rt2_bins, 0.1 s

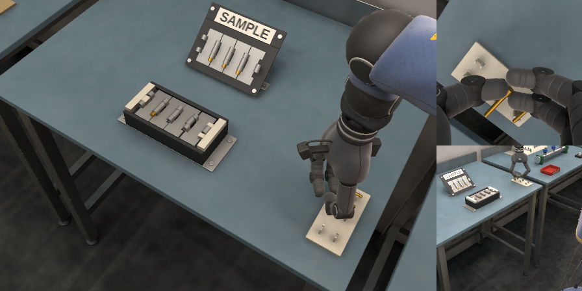R 674 -297 57, -8 3 -100, 92 39 -6, 0, tips 0 -13 158, 15 6 158, -15 9 160. Camera 216 -222 776, 57 17 -81, 30 -95 1

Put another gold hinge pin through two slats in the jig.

0 129 145 133 128 127 147 255 128 128 128 128 128 128 128 128 128
